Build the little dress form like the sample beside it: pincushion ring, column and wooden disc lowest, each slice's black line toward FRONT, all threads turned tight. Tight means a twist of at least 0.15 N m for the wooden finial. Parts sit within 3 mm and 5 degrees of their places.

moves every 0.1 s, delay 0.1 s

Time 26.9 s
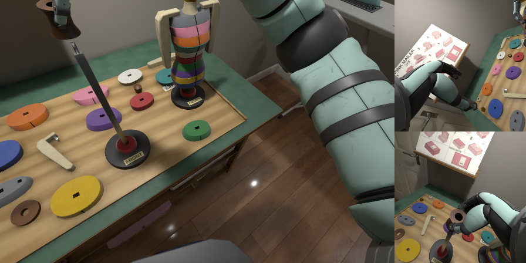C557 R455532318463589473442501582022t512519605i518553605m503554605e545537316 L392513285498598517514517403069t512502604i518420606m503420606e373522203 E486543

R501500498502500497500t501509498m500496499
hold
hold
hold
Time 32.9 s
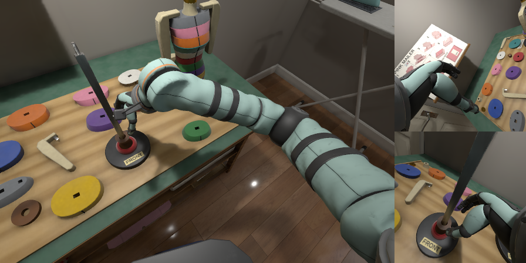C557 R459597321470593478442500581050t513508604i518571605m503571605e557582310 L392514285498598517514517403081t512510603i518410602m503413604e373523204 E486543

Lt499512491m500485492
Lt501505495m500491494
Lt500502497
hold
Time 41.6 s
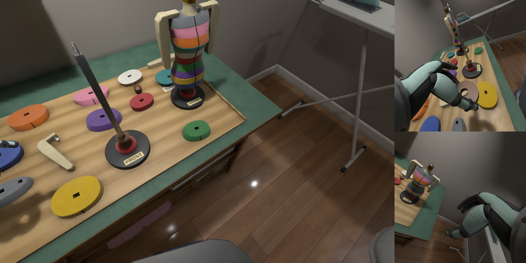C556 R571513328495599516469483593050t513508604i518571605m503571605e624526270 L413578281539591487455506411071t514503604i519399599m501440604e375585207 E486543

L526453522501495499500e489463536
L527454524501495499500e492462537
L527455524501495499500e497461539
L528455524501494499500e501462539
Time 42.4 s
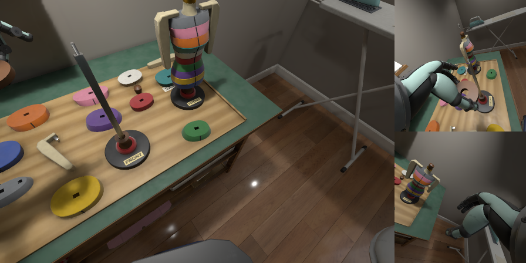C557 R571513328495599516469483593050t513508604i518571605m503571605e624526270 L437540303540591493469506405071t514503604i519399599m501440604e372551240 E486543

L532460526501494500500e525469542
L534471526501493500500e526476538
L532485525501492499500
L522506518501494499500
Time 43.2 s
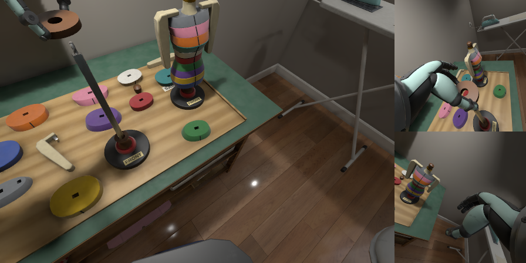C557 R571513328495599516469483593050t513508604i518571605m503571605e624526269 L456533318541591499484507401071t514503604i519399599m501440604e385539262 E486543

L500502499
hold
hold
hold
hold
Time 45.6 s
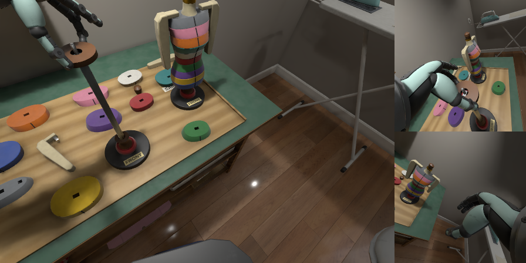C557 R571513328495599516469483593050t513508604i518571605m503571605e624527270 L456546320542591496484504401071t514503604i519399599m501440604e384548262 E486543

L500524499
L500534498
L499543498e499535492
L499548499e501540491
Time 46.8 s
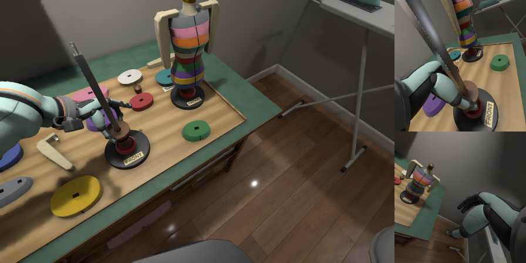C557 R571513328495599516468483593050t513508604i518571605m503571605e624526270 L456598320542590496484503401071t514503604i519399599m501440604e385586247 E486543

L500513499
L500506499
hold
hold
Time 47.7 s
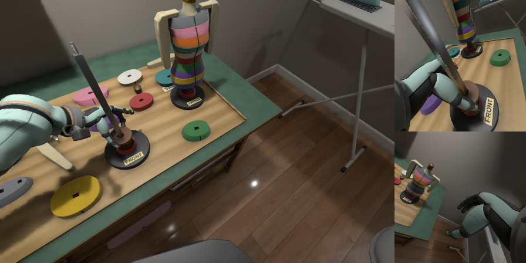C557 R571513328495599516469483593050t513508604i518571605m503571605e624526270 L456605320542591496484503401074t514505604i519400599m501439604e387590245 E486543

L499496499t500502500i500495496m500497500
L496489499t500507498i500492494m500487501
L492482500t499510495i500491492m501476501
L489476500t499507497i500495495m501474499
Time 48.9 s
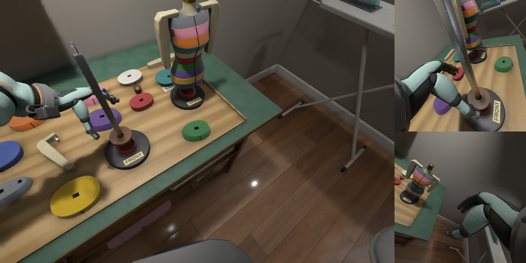C557 R571513328495599516469483593050t513508604i518571605m503571605e624526270 L449592320542591496484503401081t513515601i517404601m503406603e381580246 E486543

hold
L494499498501499501500t500497502i501508502m500505502
L485499497501497502500t500492504i501512502m500511502
L473500496500493504500t500490504i500512501m500511502e492497486
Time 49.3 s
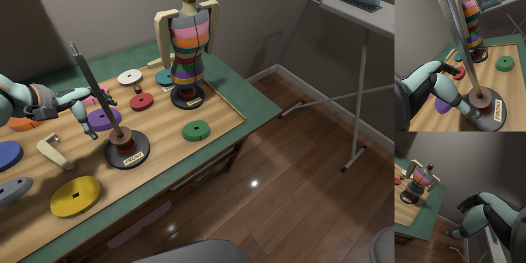C557 R571513328495599516469483593050t513508604i518571605m503571605e624526270 L447592320541591497485504401081t513513602i518415606m503409604e381580246 E486543

L462502495500488507500t500489502m500510501
L454504496499483510500t500491501i500501499
L448506497498480512500t500496500i500500499m500505500
L446508498498480512500t500497500m500504500
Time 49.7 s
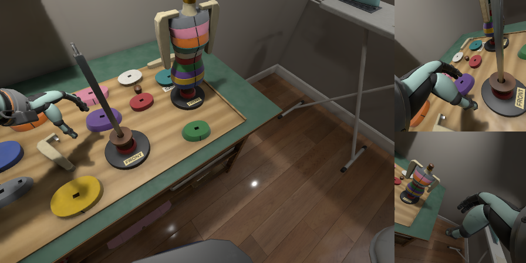C556 R571513328495599516468483593050t513508604i518571605m503571605e624527270 L430594319530595504506502400066t513501605i518424606m503421605e376576238 E486543

L445509499497480512500t500497500e493490488
L446511501496480512500t500501500i500501500m500500499e496493494
L449513502495480511500t500495501i500505501m500502500e498495499
L457515501495482510500t500500499i500500501m500501500
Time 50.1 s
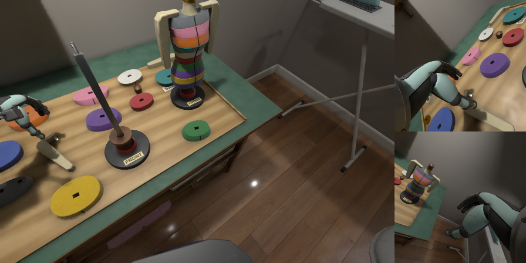C557 R571513328495599516468483593050t513508604i518571605m503571605e624526270 L408598320514599506531501405063t513499605i518424605m503424605e372571231 E486543

L468516501495485509500t500498500i500502500
L480517501496489506500t500492500i500506500m500503500
L491516500498495503500t500484500i500511500m500506500
L498511499500498502500t500501499i500496500m500499500
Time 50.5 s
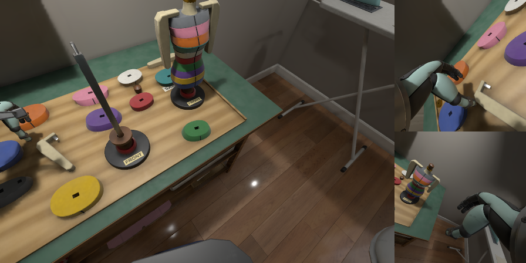C557 R571513328495599516469483593050t513508604i518571605m503571605e624526270 L393605320502600500552499414057t513496605i518428606m503425605e372571232 E486543

hold
L500500499500500500500
hold
Lt500502500
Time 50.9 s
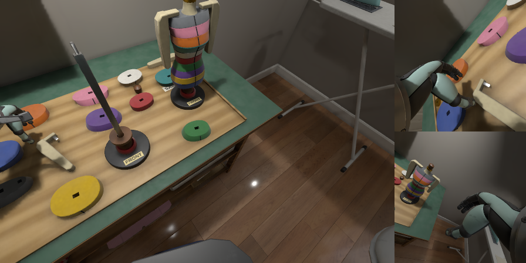C557 R571513328495599516469483593050t513508604i518571605m503571605e624526270 L392609320500600500553500415059t513496604i518425606m503425605e373572232 E486543

hold
hold
L501498499
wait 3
B498504500
B494515500
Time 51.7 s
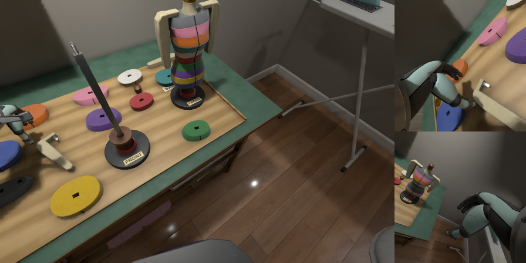C557 R571513328495599516469483593050t513508604i518571605m503571605e624526269 L393609320500600500553500415060t513497604i518424606m503424605e373572232 E486543

B488529501
B483540501
B482544501
B484540502
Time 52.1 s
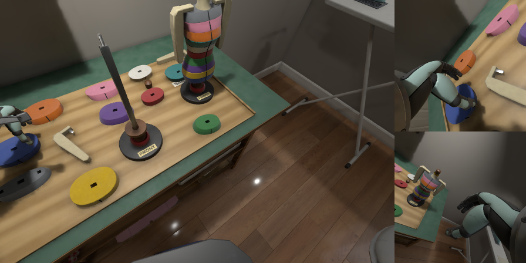C557 R571513327495599516468483593050t513508604i518571605m503571605e625525270 L392608319500600500553500415060t513497604i518424606m503424605e374572233 E486543

B488528501
B494513500
L507497504
hold
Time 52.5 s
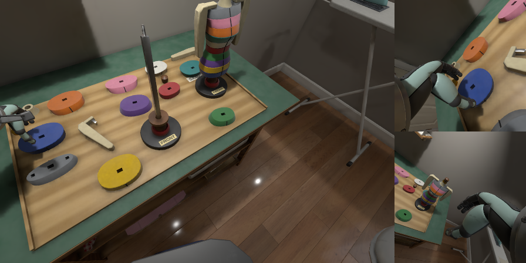C556 R572512329495599517469483593050t513508604i518571605m503571605e626527271 L394609321501600500553500415060t513497604i518424606m503424605e375573234 E486543

hold
hold
hold
hold
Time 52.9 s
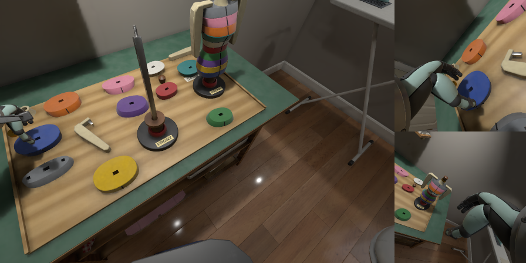C557 R571513328495599516468483593050t513508604i518571605m503571605e624526269 L393609320500600500553500415060t513497604i518424606m503424605e373572233 E486543

hold
hold
hold
Li500494500m500494500
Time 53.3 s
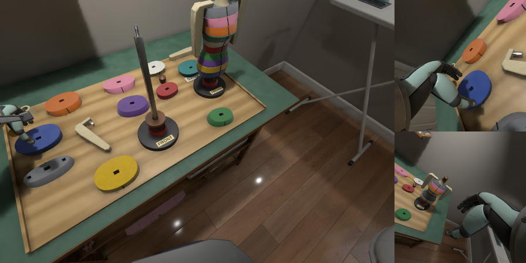C557 R571513328495599516469483593050t513508604i518571605m503571605e624526269 L393609320500600500553500415060t513497604i518424606m503424605e373573233 E486543

Li500490499m500483499
Li502481495m500481497
Li503482494m500481496
Li503484493m500485496
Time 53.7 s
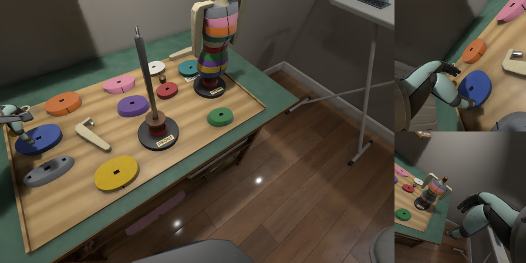C557 R571513328495599516469483593050t513508604i518571605m503571605e624526270 L393609320500600500553500415073t513497604i518413604m503410604e373572233 E486543

Li502487492m500489497
Li501489492m500491497
Li501489491m500493498
Li501488489m500494498
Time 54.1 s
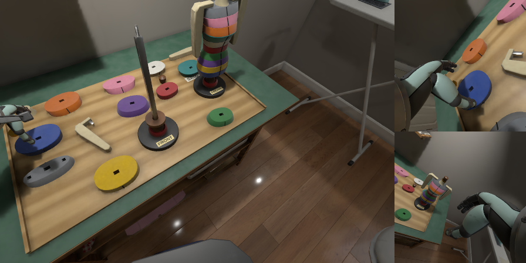C557 R571513328495599516469483593050t513508604i518571605m503571605e624526270 L393609320500600500553500415081t513497604i521393594m503392600e373572233 E486543

Li501488489m500496499
hold
hold
L500508498i500500499
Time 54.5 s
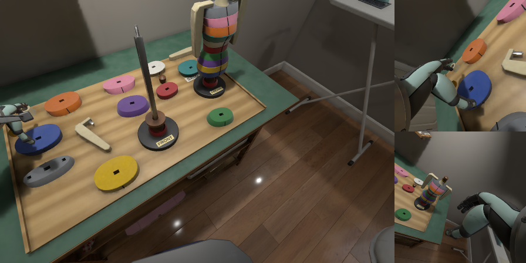C557 R571513328495599516469483593050t513508604i518571605m503571605e624526270 L393609320500600500553500415081t513498604i522379582m503387598e373572233 E486543

L499518498
L499524499
L500526499
L500522498
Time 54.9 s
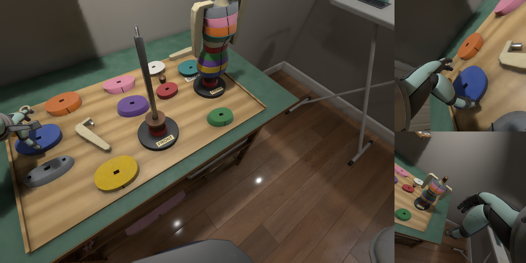C557 R571513328495599516468483593050t513508604i518571605m503571605e624526270 L392616320500600500553500415081t513497604i522380581m503387598e374576232 E486543

L500515498
L500507499
hold
hold
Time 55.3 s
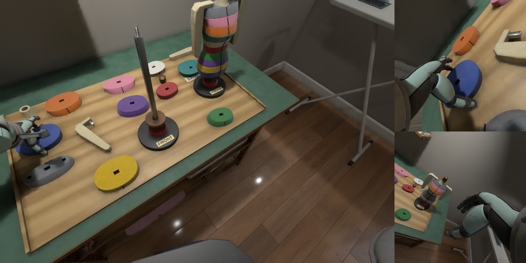C557 R571513328495599516469483593050t513508604i518571605m503571605e624526270 L392624320500600500553500415081t513497604i522380581m503387598e375580231 E486543

hold
Li499504505m500513506
Lm500519508
Lm500519507
Lm500520505
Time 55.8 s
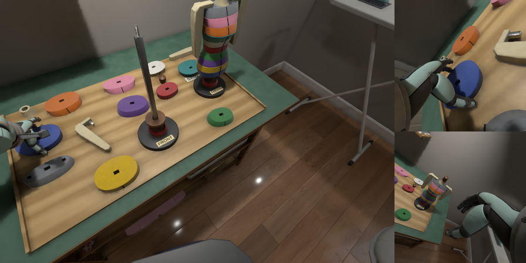C557 R571513328495599516469483593050t513508604i518571605m503571605e624526270 L392623320500600500553500415081t513498604i522383585m503399604e375580231 E486543

Lm500520504
Lm500520503
Lm500520502
Lm500520501
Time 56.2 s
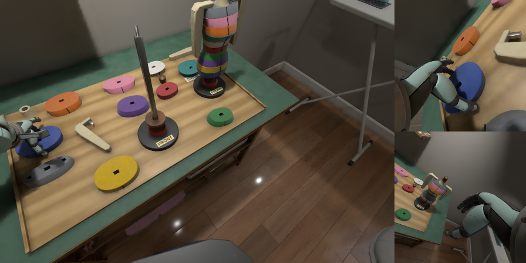C557 R571513328495599516469483593050t513508604i518571605m503571605e624526270 L392623320500600500553500415081t514504603i521384586m502411607e375580231 E486543

Lm501520500
Lm502520500
hold
hold
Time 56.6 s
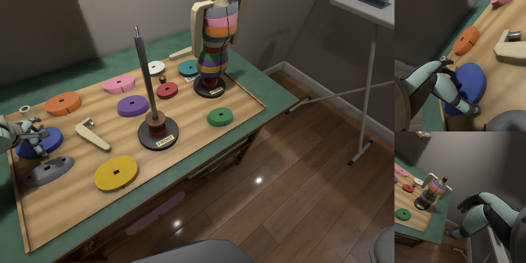C557 R571513328495599516468483593050t513508604i518571605m503571605e624526270 L392623320500600500553500415081t514508602i521384586m502416607e375580231 E486543

L501487499
L501474499
L503462501
L506454502
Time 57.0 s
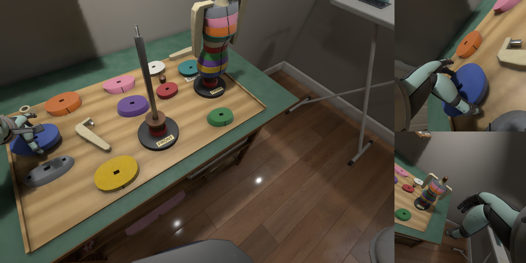C557 R571513328495599516469483593050t513508604i518571605m503571605e624526269 L393616320500600500553500415081t514509602i521384586m503417607e374577231 E486543

L512447504
L517445505500501500500
L521445506
L524445507
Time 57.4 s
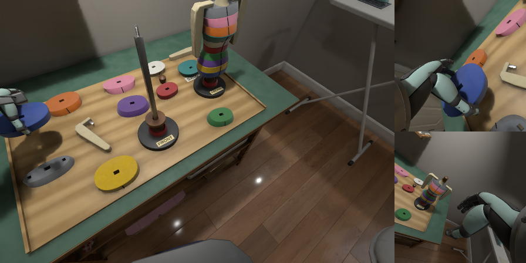C557 R571513328495599516469483593050t513508604i518571605m503571605e624526269 L398594322500600500553500415081t514510602i521384586m503418607e373568237 E486543

L528446507
L530448507
L532450507500501500500
L534451507
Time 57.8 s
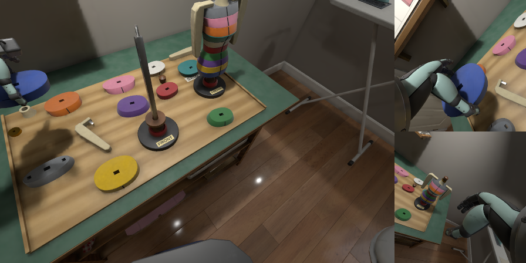C557 R571513328495599516469483593050t513508604i518571605m503571605e624526269 L411571326500600500552500415081t514510602i521384586m503418607e377555250 E486543

L537452507
L539454507
L541456506500501500500e528466527
L543458505e532465525
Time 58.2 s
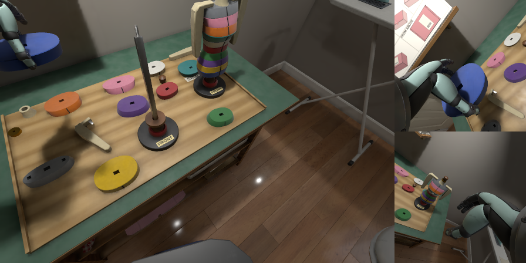C557 R571513328495599516469483593050t513508604i518571605m503571605e624526269 L427551329500600500552500414081t514510602i521384586m503418607e385538262 E486543

L545461505e535467523
L547464505e538466520
L550468504e540464514
L552472503501501500500e542468512
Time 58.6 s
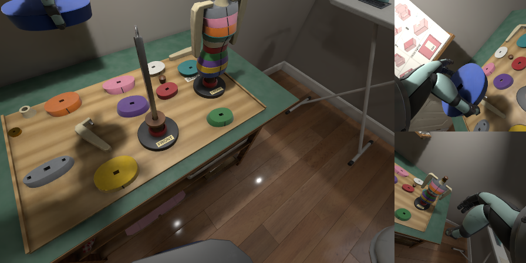C557 R571513328495599516469483593050t513508604i518571605m503571605e624526269 L448535332499600499551500414081t514510602i521384586m503418607e400522272 E486543

L552479502
L550488501500501499500
L541501499
L530511498501501499500
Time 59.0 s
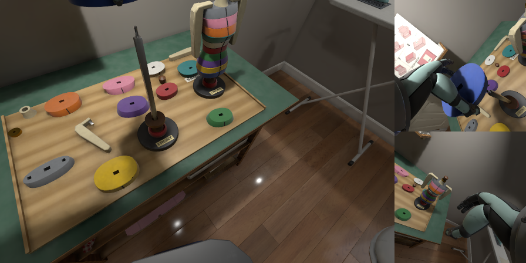C557 R571513328495599516469483593050t513508604i518571605m503571605e623527270 L470529334499600499550499414081t514510602i521384586m503418607e419510277 E486543

L515515498e510512510
L504514499
L499508499
hold
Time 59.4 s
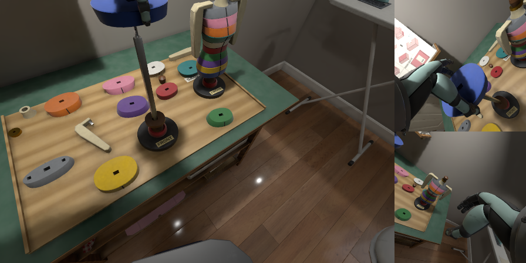C557 R571513328495599516469483593050t513508604i518571605m503571605e623526269 L476536334500600500550500413081t514510602i521384586m503418607e424512280 E486543

hold
hold
hold
hold
L497498498
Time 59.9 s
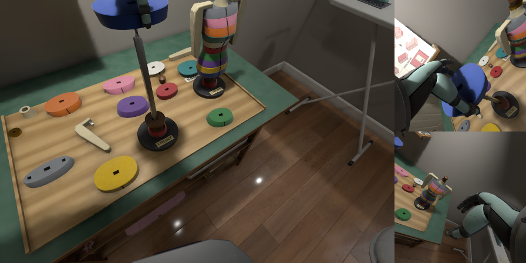C557 R571513328495599516469483593050t513508604i518571605m503571605e623527270 L476536333500600500550500413081t514510602i521384586m503418607e424513280 E486543

hold
hold
hold
L499500498503501501500
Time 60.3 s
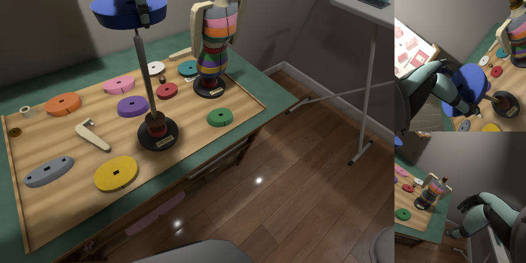C557 R571513328495599516469483593050t513508604i518571605m503571605e623526270 L476536333500600500550500413081t514510602i521384586m503418607e424513280 E486543

L498503498506502501500
L498506498505502500500
L499508498503501500500
L499509498
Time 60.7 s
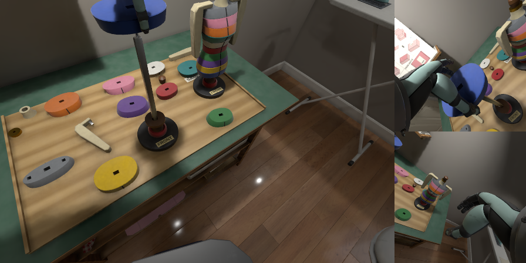C557 R571513328495599516469483593050t513508604i518571605m503571605e623527270 L476538334499600506548506412081t514510602i521384586m503418607e421515280 E486543

L499509499
L499505498
hold
hold
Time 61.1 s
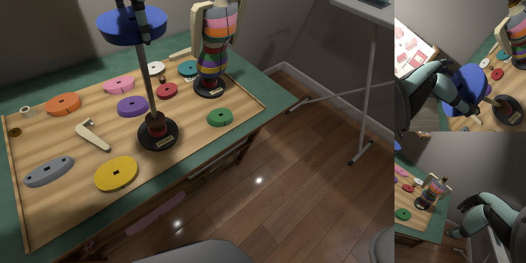C557 R571513328495599516469483593050t513508604i518571605m503571605e623527270 L476542333499600507548507412081t514510602i521384586m503418607e420517280 E486543

hold
L500503499500500499500
L500508500
L499511499500500499500
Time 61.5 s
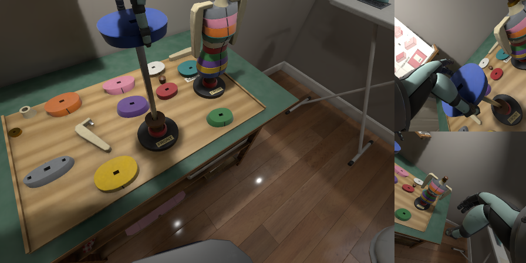C557 R571513328495599516469483593050t513508604i518571605m503571605e623527270 L476543334500600507548506412081t514510602i521384586m503418607e420518281 E486543

L499512498
L498511498502500498500
L498510498503500496500
L498505498505500493500e489519502
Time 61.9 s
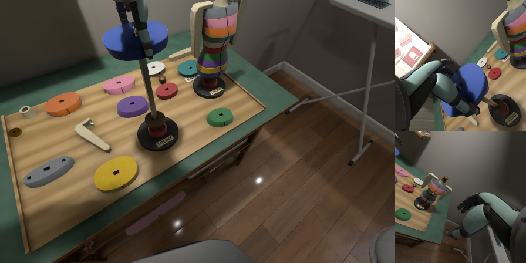C557 R571513328495599516469483593050t513508604i518571605m503571605e623527270 L475549334502600509548507412081t514510602i521384586m503418607e418521281 E486543

L498502497507500490500
L497502497508500488500
L497501497509500488500
L497502497509500489500
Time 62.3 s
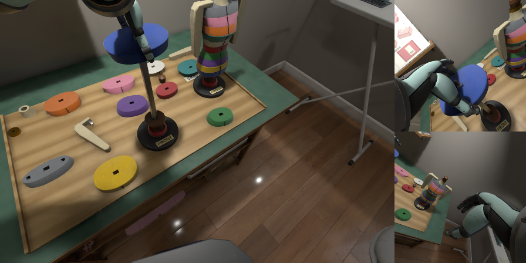C557 R571513328495599516469483593050t513508604i518571605m503571605e623526269 L475550333517597519549508413081t514510602i521384586m504418607e412528281 E486543

L497504497508500489500
L497505497508500488500
L497507497508501488500
L498514498506501491500
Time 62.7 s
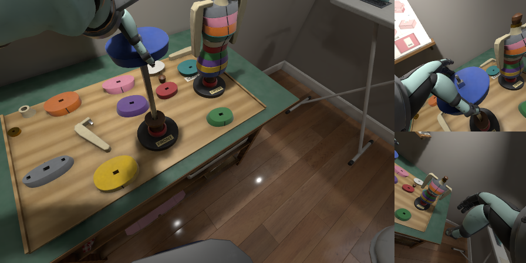C557 R571513328495599516469483593050t513508604i518571605m503571605e623526269 L475552333534589531551511414081t514510602i521384586m504418607e405537279 E486543

L498523498504500494500e493532497
L499536498
L499547499501500499500
L499552498
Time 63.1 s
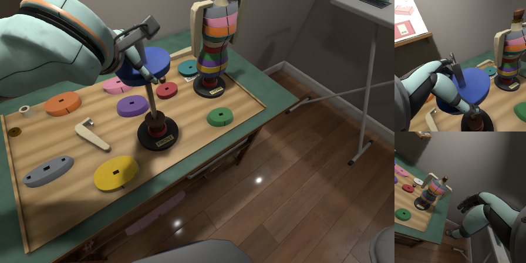C557 R571513328495599516469483593050t513508604i518571605m503571605e623526269 L475565333540585535551511415081t514510602i521384586m504418608e401550277 E486543

L499553498
L499551499
L499547499
L499539498e500523492
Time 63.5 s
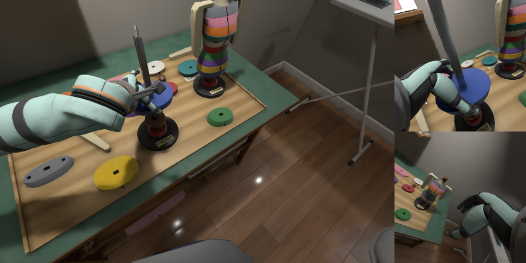C557 R571513328495599516469483593050t513508604i518571605m503571605e623526269 L475589333540584535551511415081t514510602i521384586m504419608e400567274 E486543

L499531498e500516493
L499521499e501511495
L500513499e501508497
L500507498e501504499
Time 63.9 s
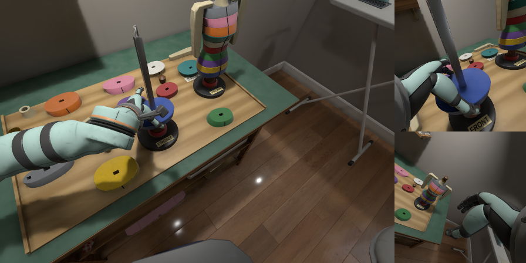C557 R571513328495599516469483593050t513508604i518571605m503571605e623526270 L475602333540584535551511415081t514510602i521384586m503419608e400575271 E486543

hold
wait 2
L499498499t499494501m500508500
Lt500501500m500501500
Li500499499m500499500
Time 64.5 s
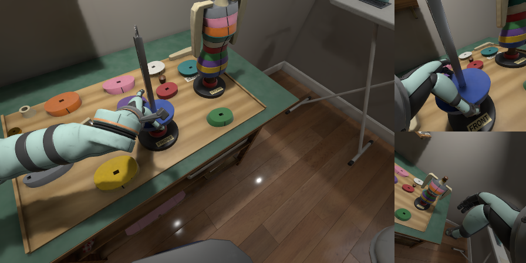C557 R571513328495599516469483593050t513508604i518571605m503571605e623526270 L475603333540584535551511415081t514510602i521384586m503418608e400576270 E486543

L499497498t499502499i500498498m500498500
Li500500499
L498496498i500502502
L495490495t501500500i500503503
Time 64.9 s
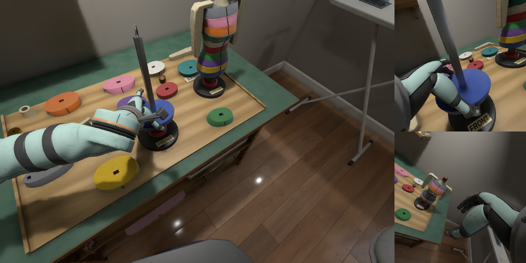C557 R571513328495599516469483593050t513508604i518571605m503571605e623526270 L475603333540584535551511415081t514512601i522383585m503416607e400576270 E486543

L492483492t501500500i500503504
L490478490i500504504
L489475489i500504504m501503500
L490479490t499502499i499507505m500496497
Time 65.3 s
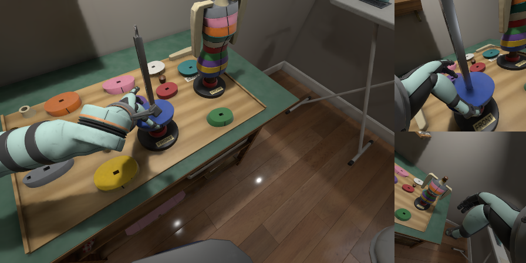C557 R571513328495599516469483593050t513508604i518571605m503571605e623526269 L473598331540584535551511415081t514512601i521385588m503414607e397573269 E486543

L493485493t499505498i498509506m500487493
L497492496t499506498i497509506m500486494
Lt499505499i498507504m500490496
Lt499504499m500496498
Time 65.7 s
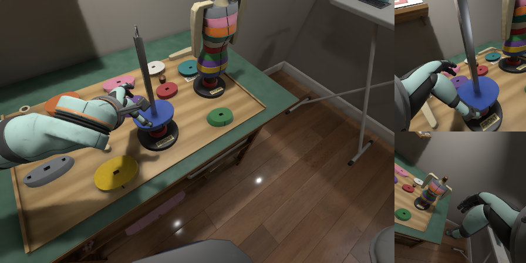C557 R571513328495599516469483593050t513508604i518571605m503571605e623526270 L469590328540584535551511415081t513516599i520396596m503406602e394569268 E486543

Li499503501m500498499
Lm500499499 B500500501
B500496509
B500489523
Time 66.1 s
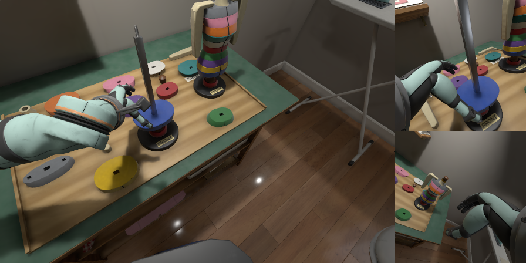C557 R571513328495599516469483593050t513508604i518571605m503571605e623526270 L469590328540584535551511415081t513520598i518401598m503401600e394569268 E486543

B500482539
B500476553
B501472562
B501470566
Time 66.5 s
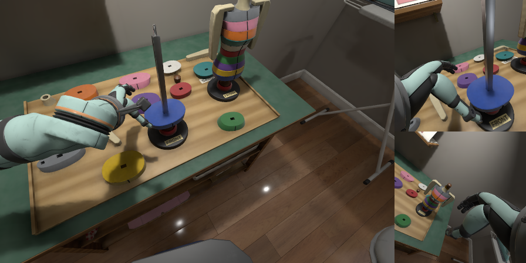C557 R571513328495599516469483593050t513508604i518571605m503571605e624526267 L469590328540584535551511415081t513520598i518401598m503401600e394569271 E486543

B501470566
B501472562
B501476553
B500482540
